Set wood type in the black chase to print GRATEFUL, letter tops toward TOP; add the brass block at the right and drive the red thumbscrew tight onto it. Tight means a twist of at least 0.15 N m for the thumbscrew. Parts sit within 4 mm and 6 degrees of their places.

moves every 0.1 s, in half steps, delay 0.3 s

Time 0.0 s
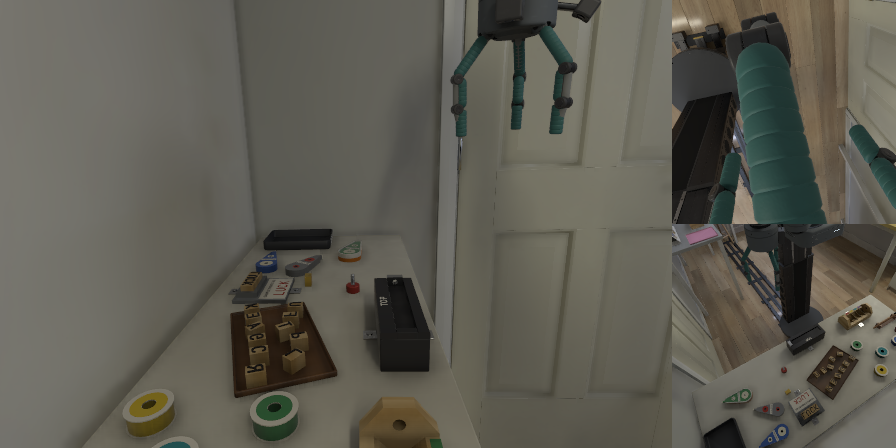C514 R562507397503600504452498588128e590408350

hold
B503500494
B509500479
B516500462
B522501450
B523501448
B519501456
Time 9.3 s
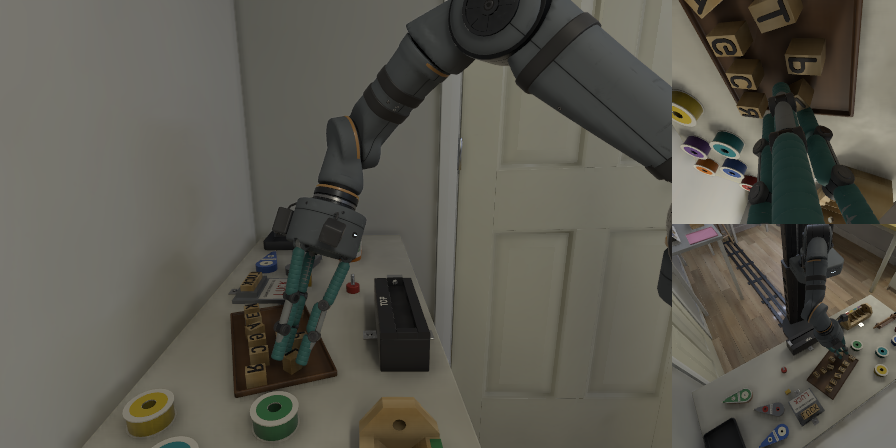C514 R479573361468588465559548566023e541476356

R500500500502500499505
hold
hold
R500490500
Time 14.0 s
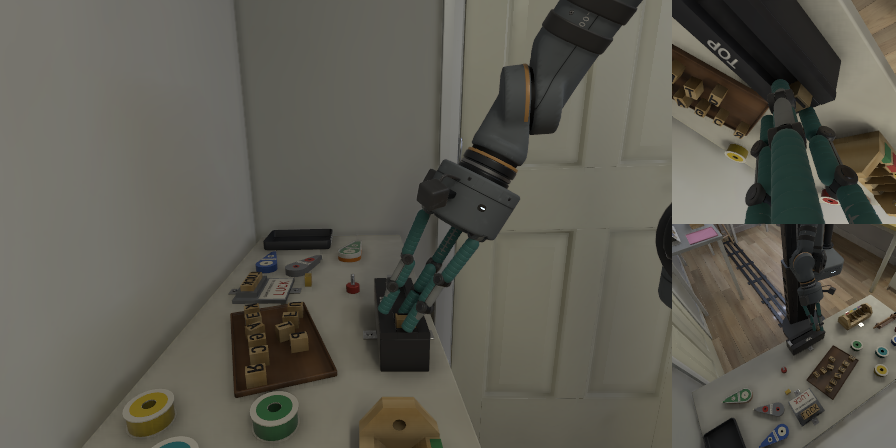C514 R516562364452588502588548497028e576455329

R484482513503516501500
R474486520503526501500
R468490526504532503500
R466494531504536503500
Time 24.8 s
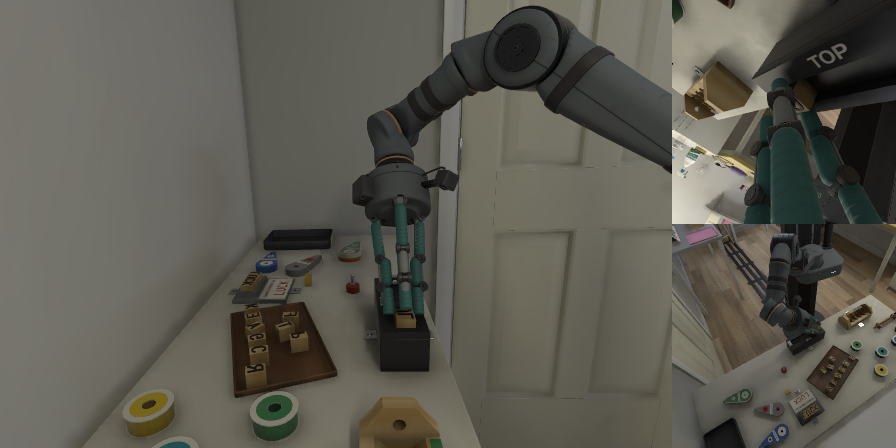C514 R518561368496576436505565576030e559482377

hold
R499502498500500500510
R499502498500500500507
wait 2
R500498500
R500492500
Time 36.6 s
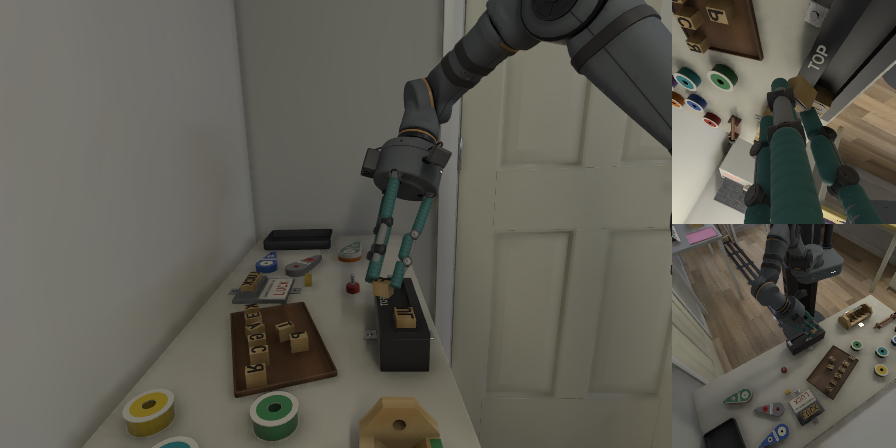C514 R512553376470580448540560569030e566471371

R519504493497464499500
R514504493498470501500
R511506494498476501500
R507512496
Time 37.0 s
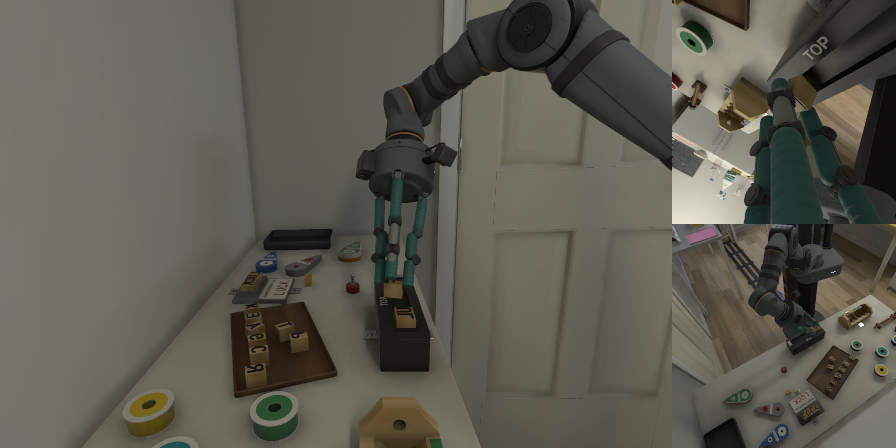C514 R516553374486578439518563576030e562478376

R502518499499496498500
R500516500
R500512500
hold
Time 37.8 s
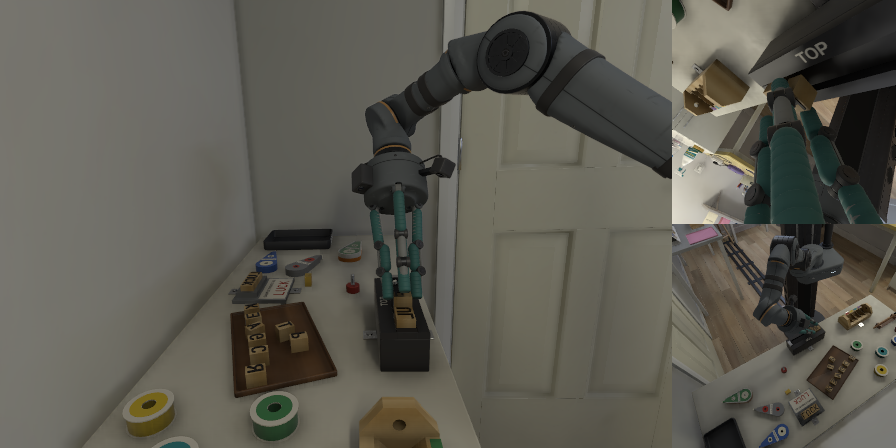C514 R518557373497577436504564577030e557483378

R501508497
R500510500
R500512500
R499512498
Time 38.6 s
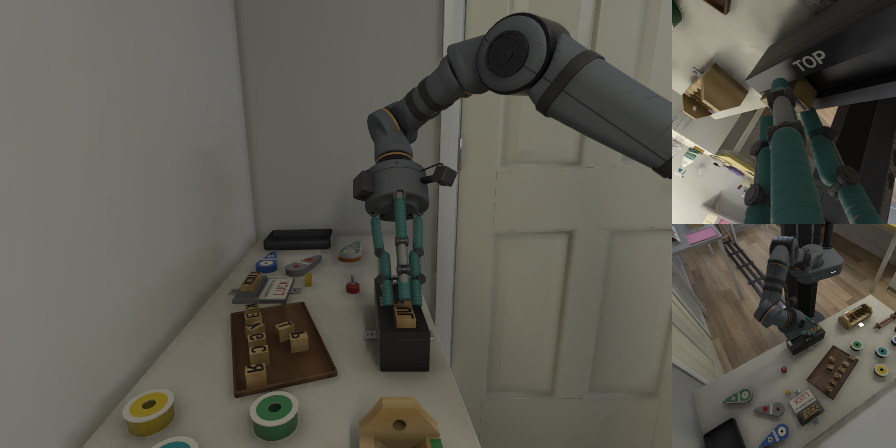C514 R518560372496576436504564576030e557483379

hold
R499500498500500500510
R499500498500500500507
hold
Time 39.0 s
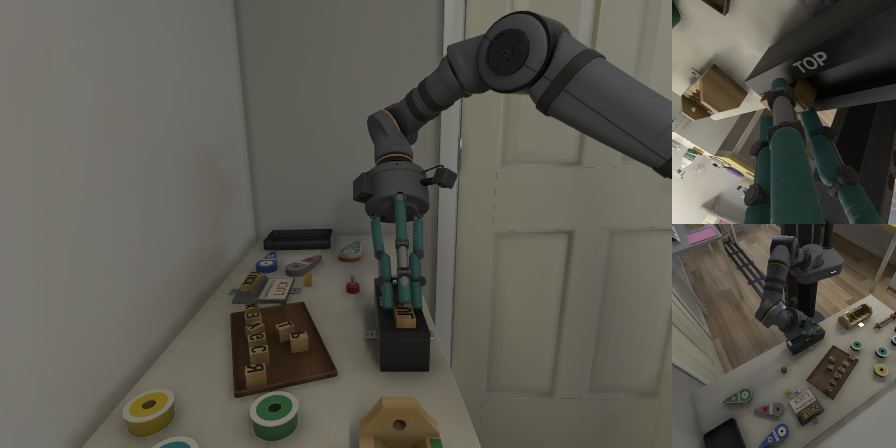C514 R518561372496577436504564577030e557483378

hold
hold
R500496500
R500488500
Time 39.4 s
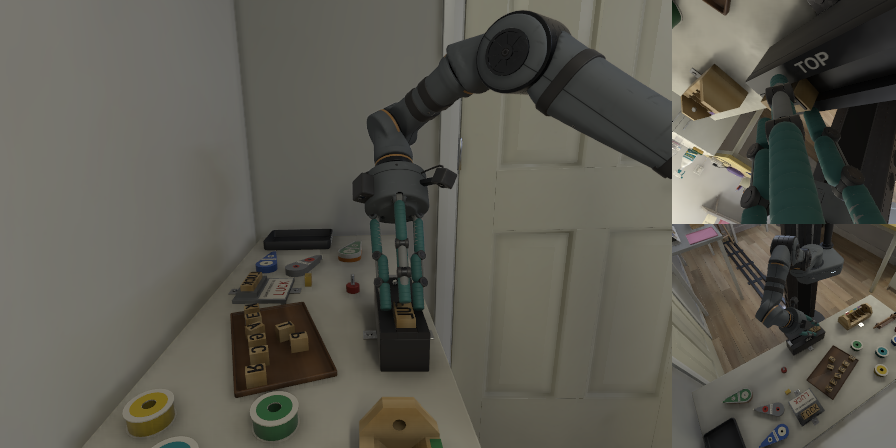C514 R518561372497577436504564577037e557483378

R500480500
R498478501500502500503
R493484504500510500500
R485488506500522500500
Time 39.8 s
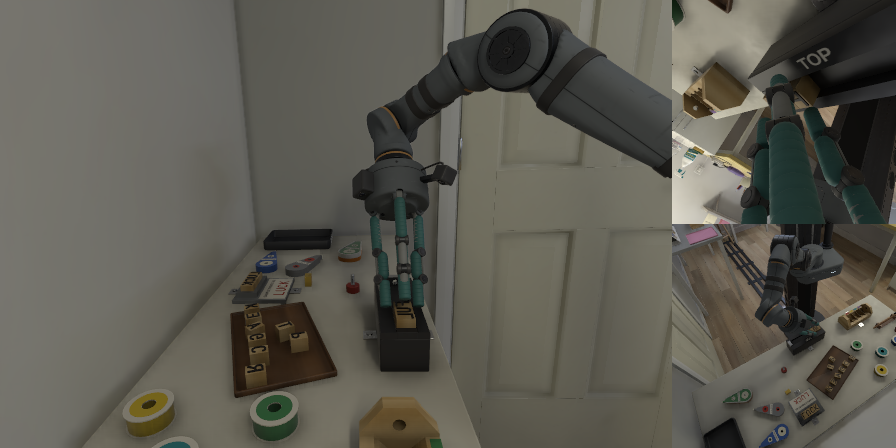C514 R518559372496577436504564577037e557482378

R479492507502530499500
R474494507504534500500
R471494506504536500500
R472494508506538499500
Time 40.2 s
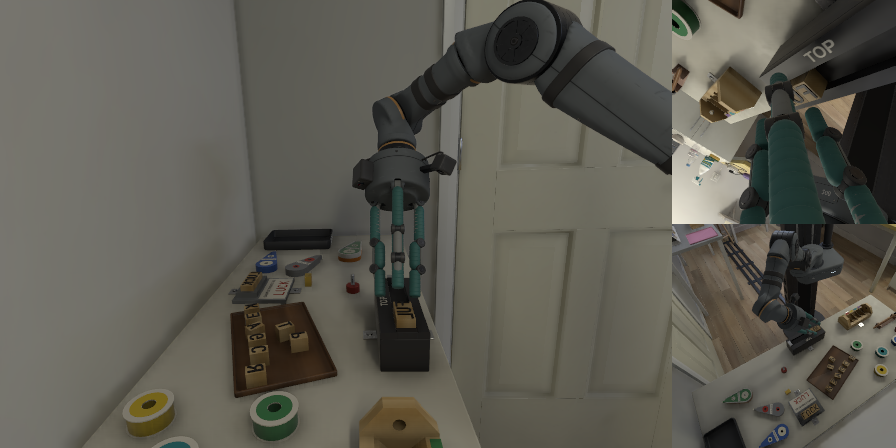C514 R516556372489577437513564576040e559480377

R473496509507538496500
R472496508507536496500
R472498508507534496500e515476472
R471500506507536496500
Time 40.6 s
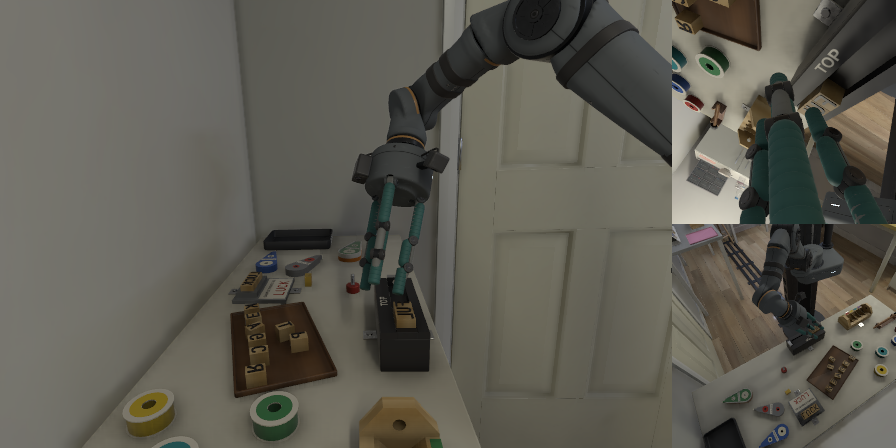C514 R510555374473579445534561572040e563474373

R474502507508536494500
R472502508508536494500
R472502508506536495500
R472502508505536493500
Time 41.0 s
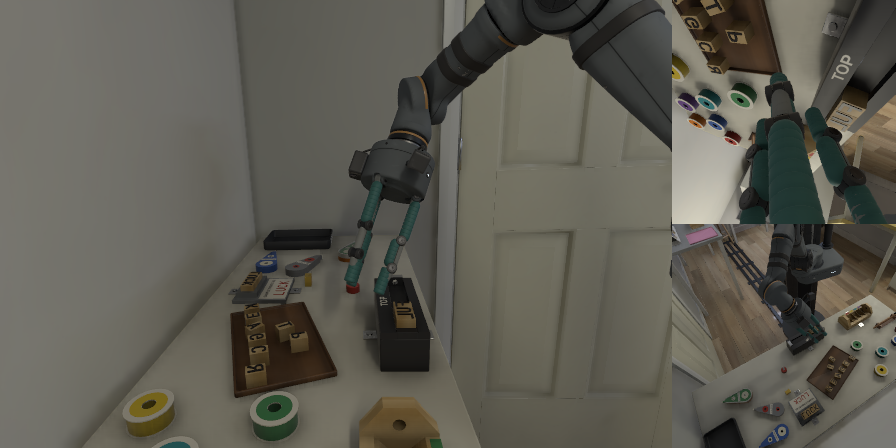C514 R504554376463583458554556563040e565469367

R472504508505536493500
R471504508505536493500
R472504508503536494500
R473504509503536496500
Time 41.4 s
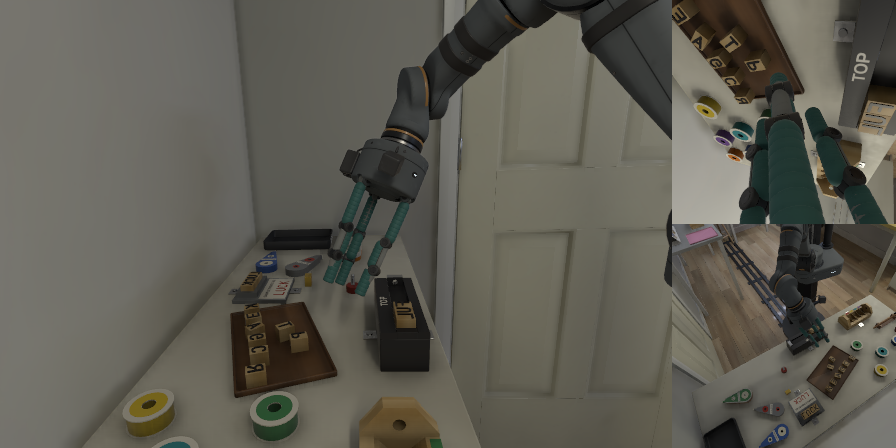C514 R498555377458586471570551550040e564465359

R472504510503536496500
R473506509501536497500
R472506508500538500500
R473506509501538502500
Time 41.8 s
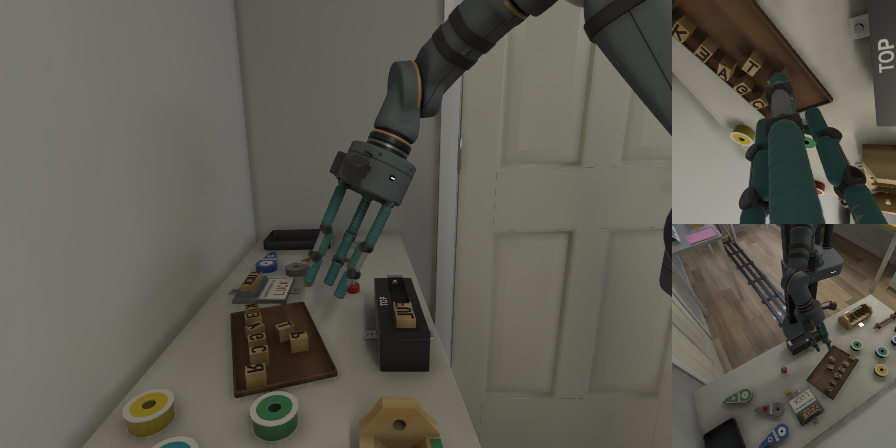C514 R491556379456589487585546527040e562463353

R473506509501536502500
R473506509502536504500
R473506509502536504500
R475506508503536505500
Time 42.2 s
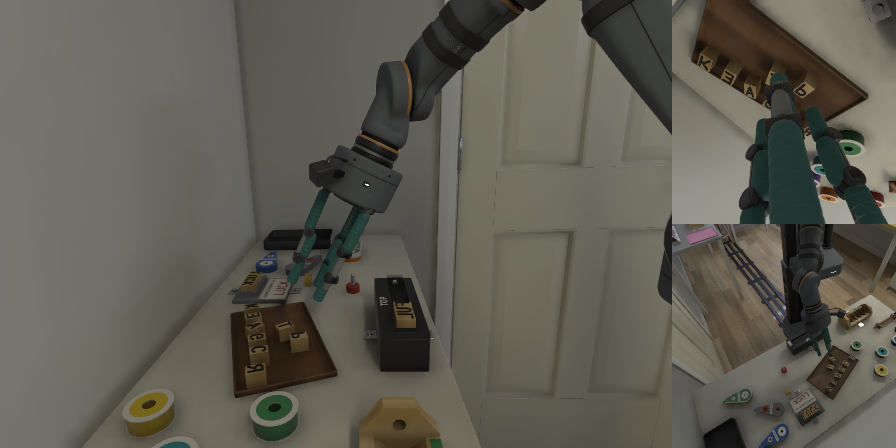C514 R485557381454589499589546502040e558463348

R475508508502536508500
R475508508502538508500
R475508508504538507500
R474508507506536508500
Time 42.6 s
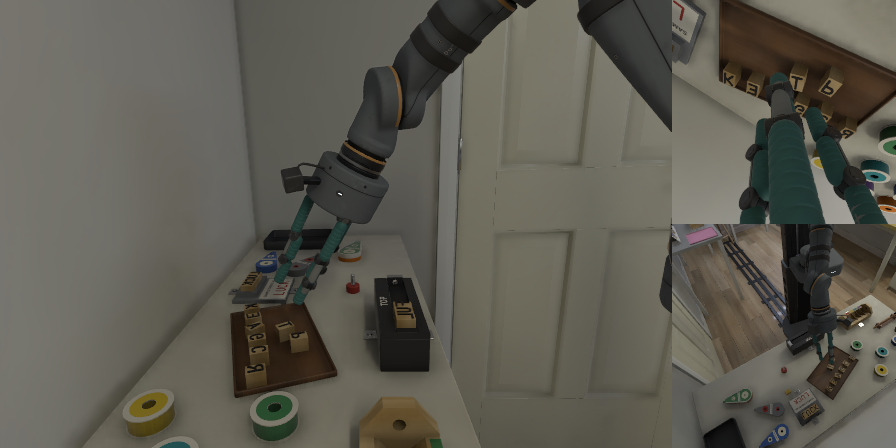C514 R479559383452587513584550478040e553463342

R476508506506536508500
R475508508505536506500
R474510507505536506500
R476512506507536505500
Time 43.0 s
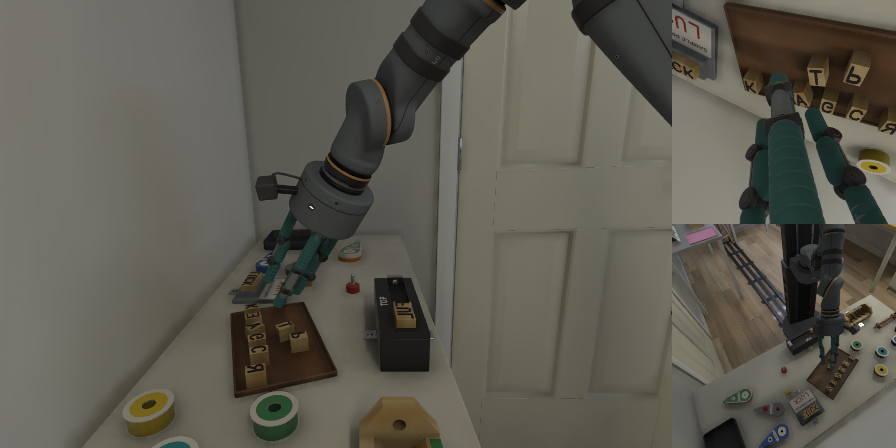C514 R474561385452583528572555458040e547464336

R478512509507538505500
R480510510506538503500
R480510513508538503500
R477508512507538501500
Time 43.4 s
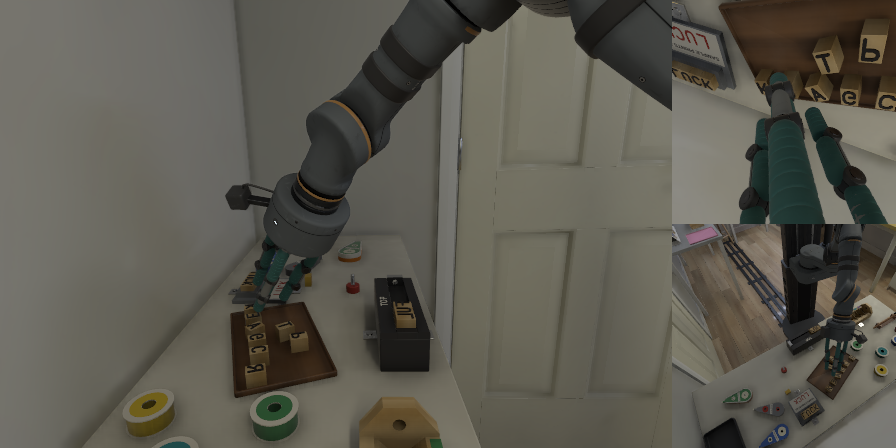C514 R468563386458580543555560442040e538472324

R476508510507536501500
R480508508504530500500
R485508506503522501500
R491504505503516501500
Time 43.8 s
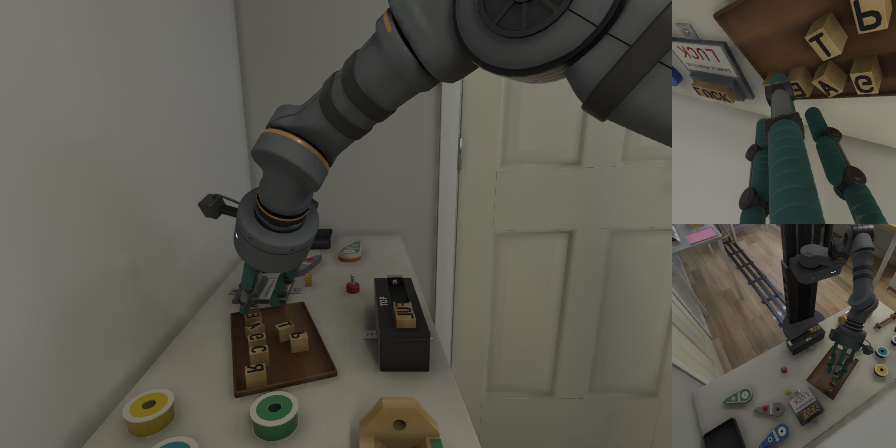C514 R463565388470578556536563431040e531484316

R496502502
hold
R501500502500500500500
R500500500
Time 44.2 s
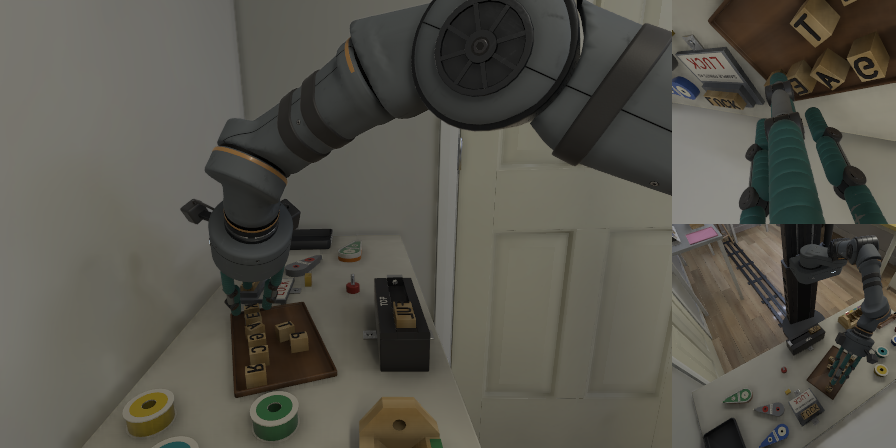C514 R460566389478577561525564428040e524492315

R500502500
R500504504
R501506511
R501510511
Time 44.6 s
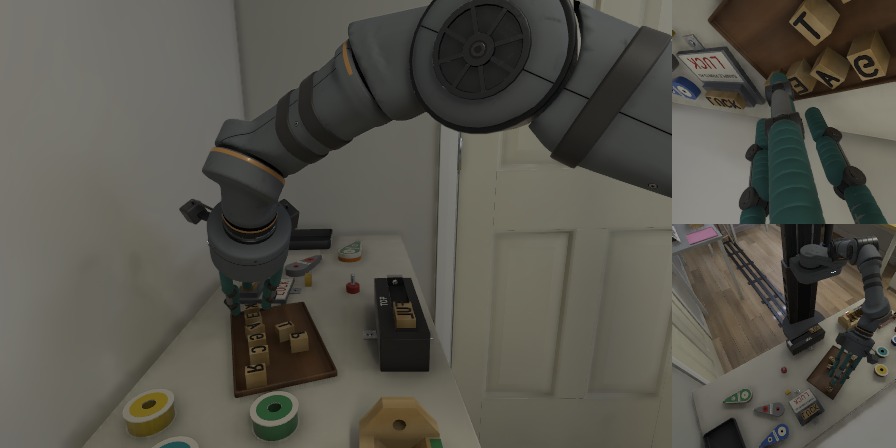C514 R460566389479576561525565428040e524493315

R498514505
R499520503
R500522500500500500485
R500514500
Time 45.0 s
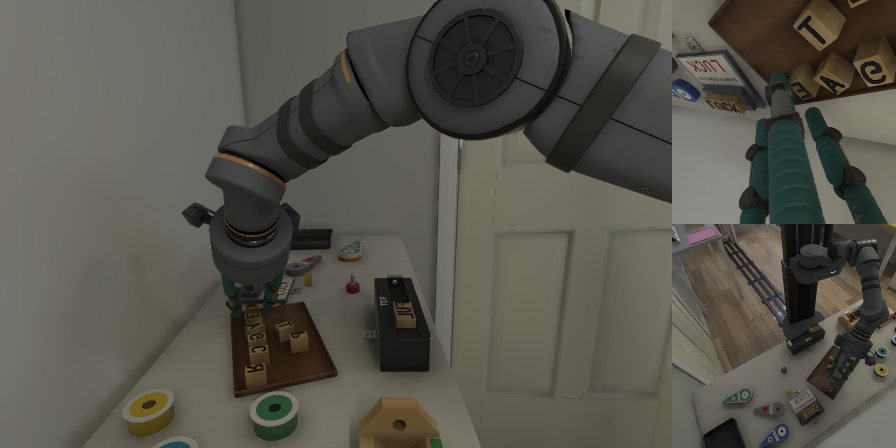C514 R460568391479576561525564428040e523494316

R500506500
hold
hold
hold
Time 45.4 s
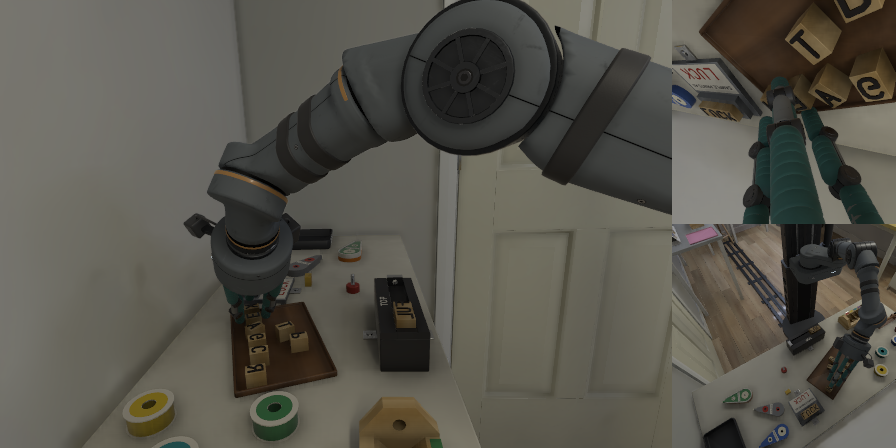C514 R460572391479576561525565428033e523496317

R500492500
R502482499500498500505
R508472498500490500500
R516470496500478500500
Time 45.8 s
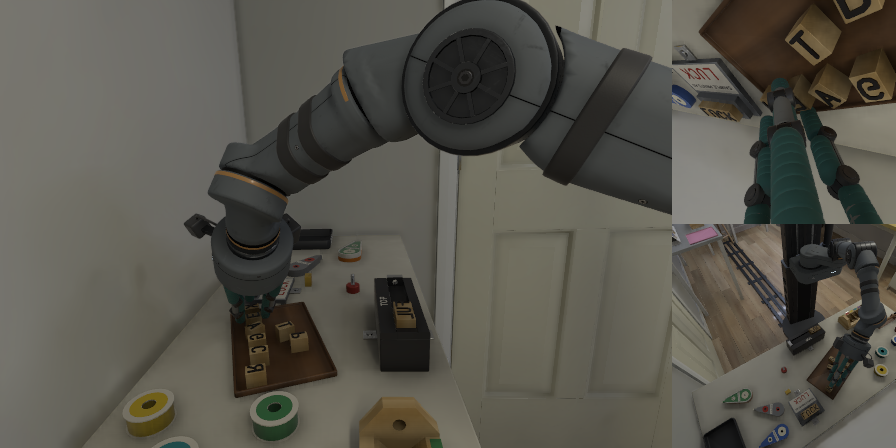C514 R460572391479576561525565428030e523496317

R524472494497470499500
R527474495495464498500
R527480495494462497500
R527486495494462497500
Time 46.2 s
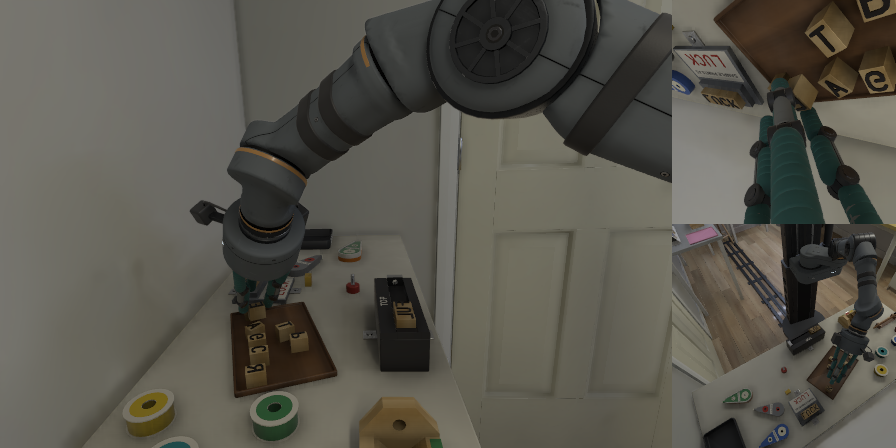C514 R461567390474576559531565430030e527490316

R524490494493462495500
R525490496492462493500
R528490497492462493500e538448564
R527490495492462493500e541460562
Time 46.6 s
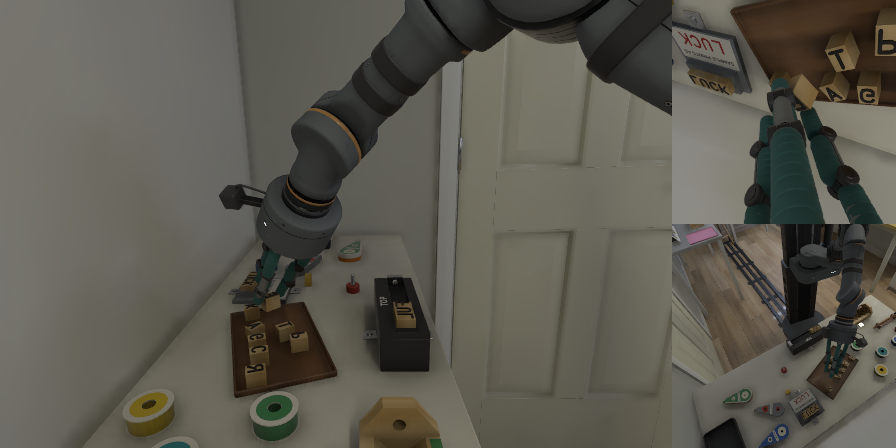C514 R468562389459579546553561441030e536477320

R526490493492462493500
R523492492494462492500
R523492492494462492500
R525490492494462492500
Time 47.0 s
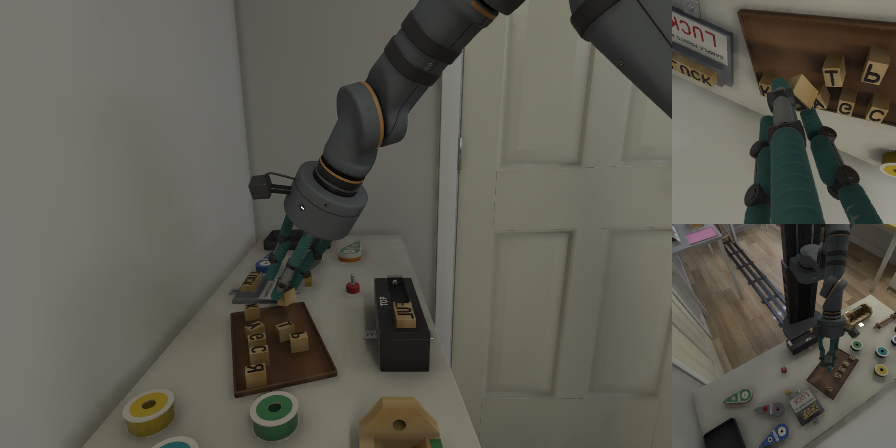C514 R473560388454583533569556454030e544467331

R526490493496462493500
R526492493497462495500
R525494492497462495500
R526494493497462495500
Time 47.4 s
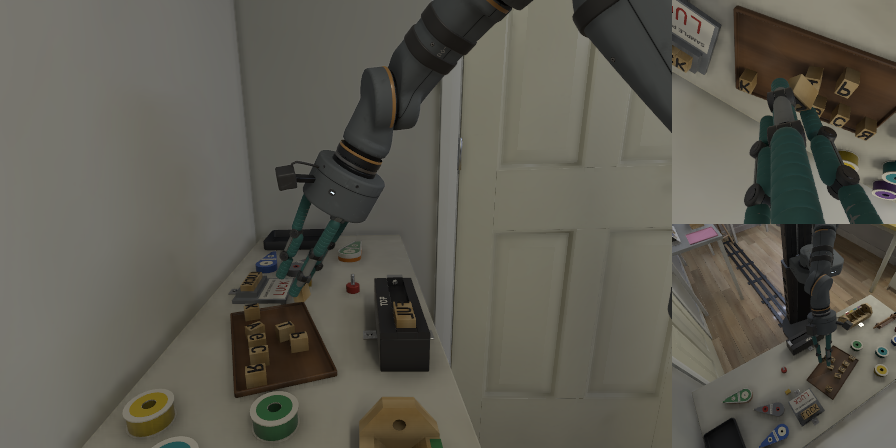C514 R479558386453587516582550474030e550464340

R528494492500462496500
R528494492499460498500
R528494492498462501500
R529494494498462501500
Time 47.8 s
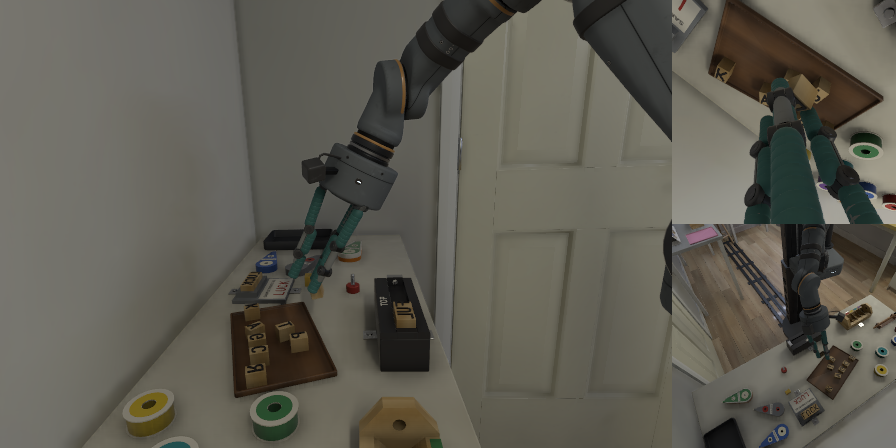C514 R485556385454589500589546501030e555464346

R529494492499462503500
R529496492497462504500
R529496494497462504500
R529496494497462506500
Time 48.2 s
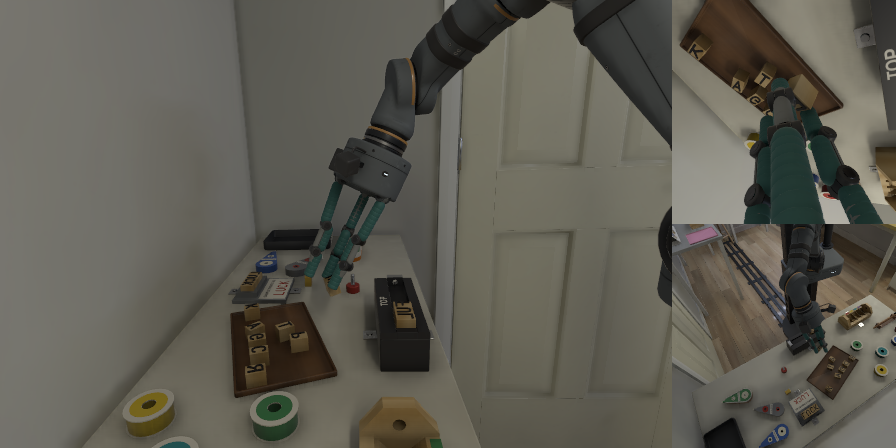C514 R492555383456589487585546527030e558464352

R529496494495464507500
R529496494495464507500
R529496494494462505500
R529498494492462506500
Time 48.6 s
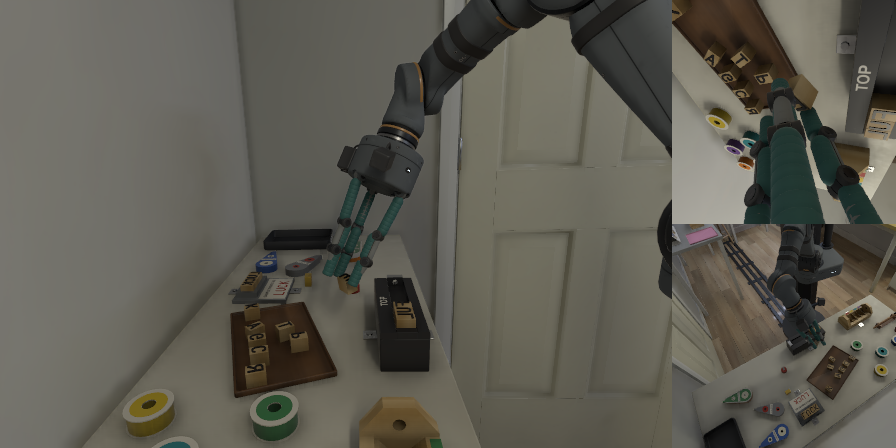C514 R498554382458587473572550548030e561466358

R529498494492464506500
R529498494492464506500
R529498494493462504500
R527500495493464504500
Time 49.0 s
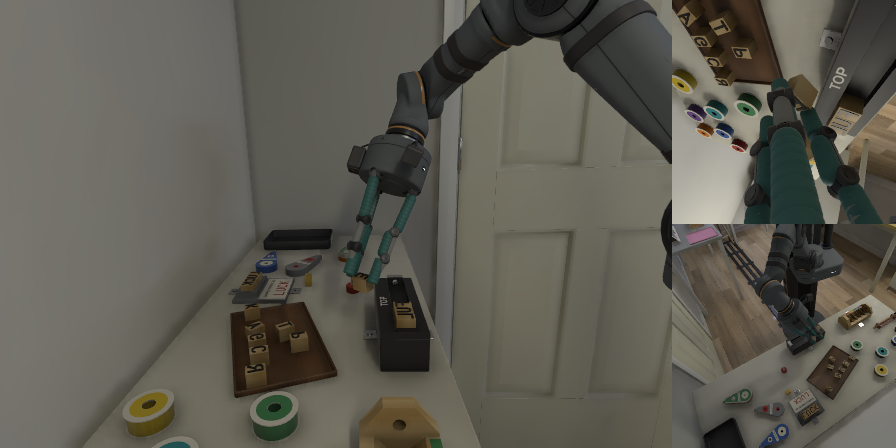C514 R504553380464583458553556564030e563469366

R527502495493464504500
R529502494492462502500
R528502492494462501500
R526506493496464500500
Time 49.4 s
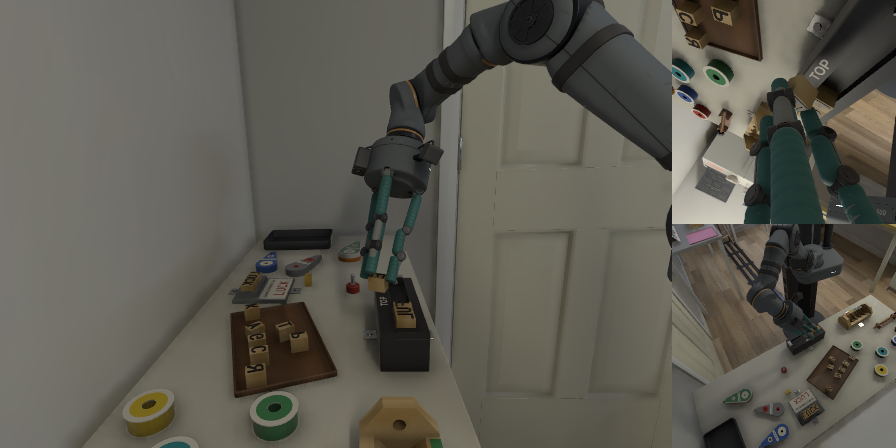C514 R511553379475580445532561573030e562475374

R522506495497468499500
R518506495500476500500
R510512497500486500500
R504516498
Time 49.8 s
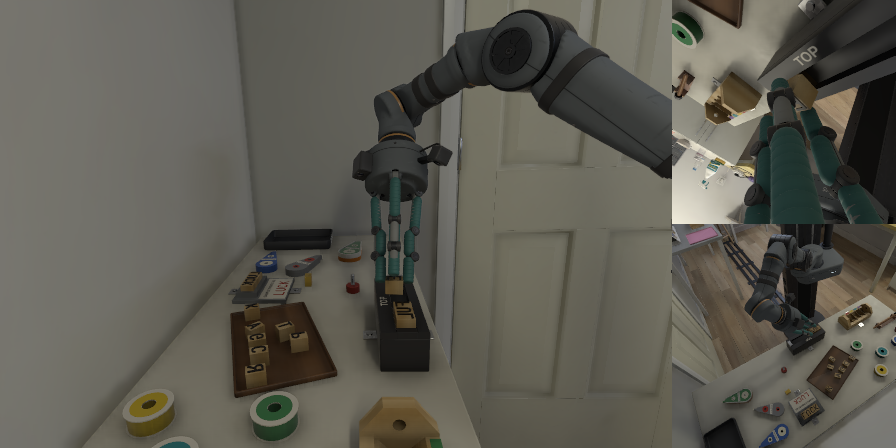C514 R517554378491577437511564576030e559482379

R500516500
R500512500
R500506500
hold
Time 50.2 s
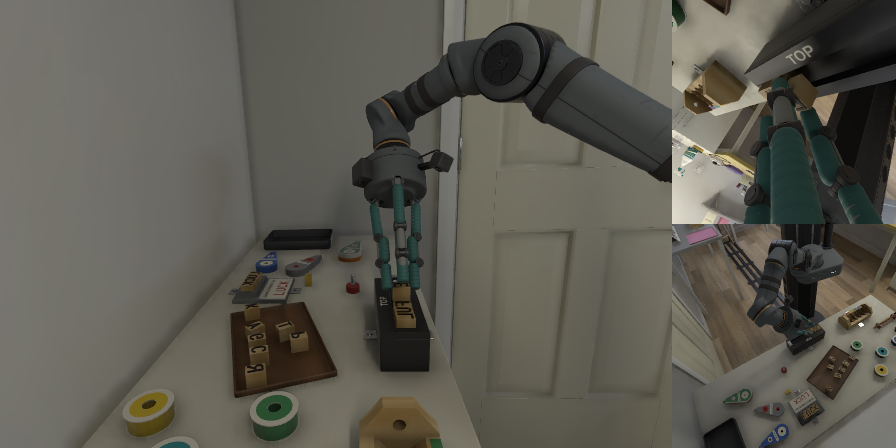C514 R518556377497577436504564577030e557485380

hold
R499502498
R499504494498502501500
R500506496
R500510500
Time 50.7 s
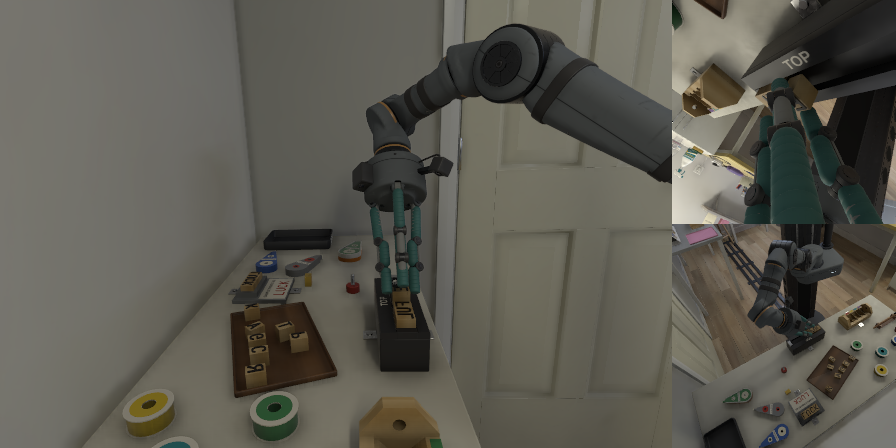C514 R518557378497577436504564577030e557486381

R500512500
R499512498
R500508496
R500504496
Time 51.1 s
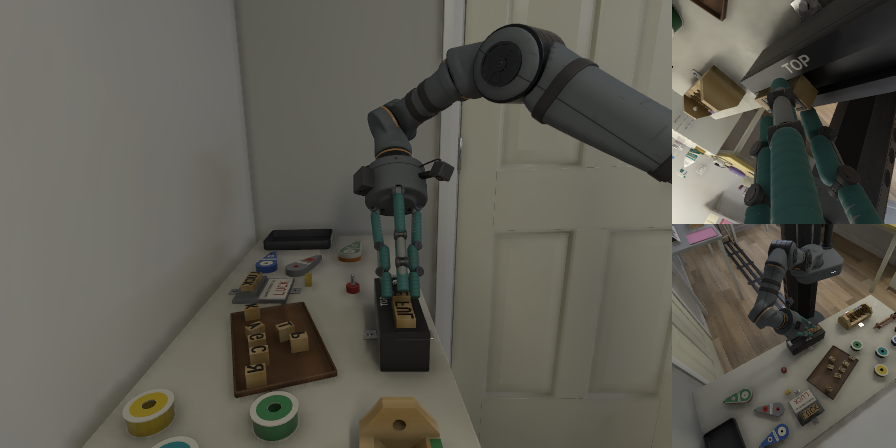C514 R518559377496576436505564576030e557486381

hold
R499502498
hold
hold
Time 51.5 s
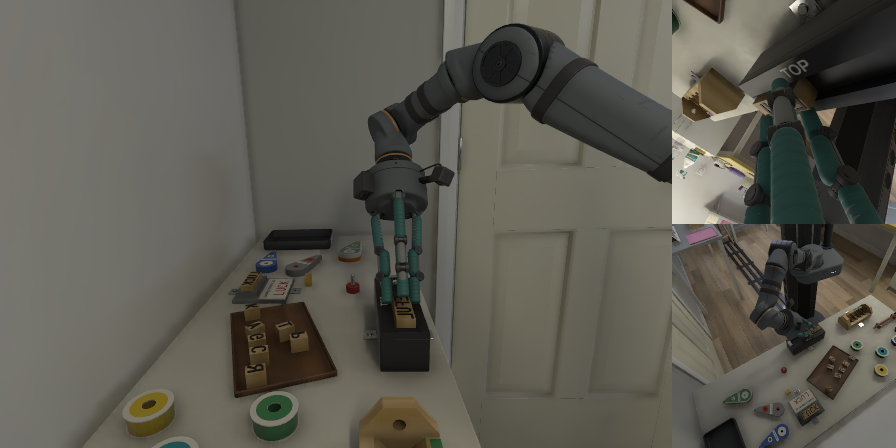C514 R518561376496577436505564576030e557486380

R499502498500500500510
R499502498500500500507
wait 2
R500496500
R500490500
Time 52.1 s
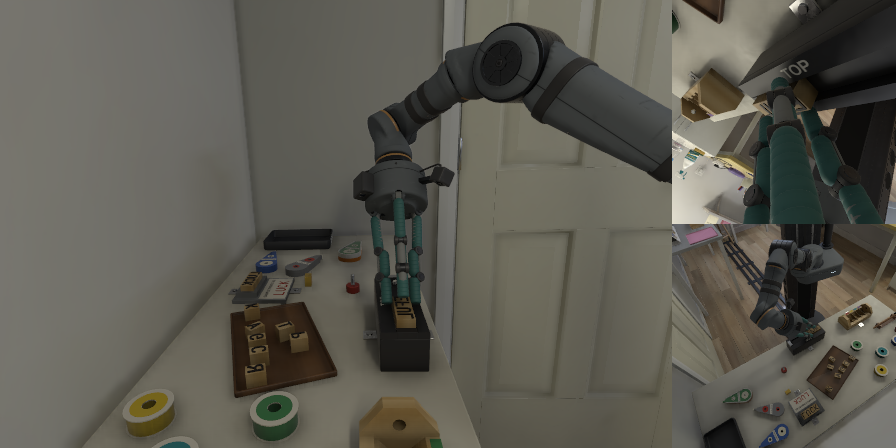C514 R518561376496577436505564577034e557486380

R500484500
R501480502
R498480501499506498500
R489488501500516496500
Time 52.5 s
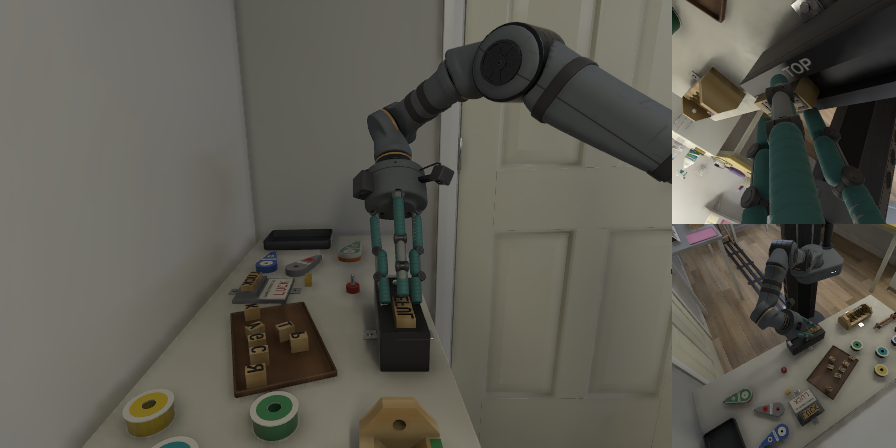C514 R518560376496577436505564577037e557485380

R482494500502526495500
R480496501503532494500
R479496502505536493500
R477496503507536492500
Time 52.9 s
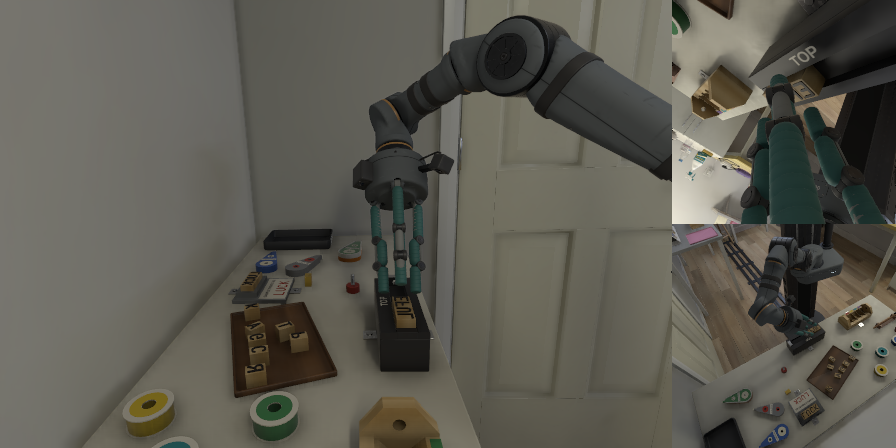C514 R517556376493577436510564576037e558483379

R476496501508534489500
R476496501510534488500
R478498500511534490500
R478500500512534489500
